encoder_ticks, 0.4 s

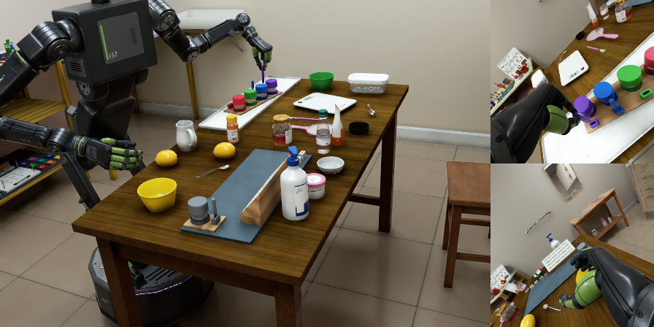R joints -34 52 -2 123 66 0 55, 379 -221 913, 41 88 -26, 91 -42 0, 66, tips 15 6 124, 21 87 125, 4 87 125, -12 87 122, -27 88 110. L joints -33 40 83 73 75 -89 -64, 111 704 874, 4 0 -100, -100 -4 -4, 0, tips 15 -37 124, 16 -54 126, 7 -45 62, -11 -43 56, -22 -42 51. Torso joints 441. Base. Camera 1545 -991 1514, -61 65 -45, 75 65 -9
1660,2640,2027,3447,2800,2050,2679,66,15,6,124,21,87,125,4,87,125,-12,87,122,-27,88,110,1678,2504,2989,2880,2901,1034,1321,0,15,-37,124,16,-54,126,7,-45,62,-11,-43,56,-22,-42,51,441,0,0,2048

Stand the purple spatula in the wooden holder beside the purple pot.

1660,2640,2027,3447,2800,2050,2679,66,15,7,124,21,87,125,4,88,125,-12,88,122,-27,89,110,1678,2491,2987,2887,2900,1038,1316,0,18,-51,119,18,-40,121,6,-45,62,-10,-42,56,-21,-42,51,441,0,0,2048
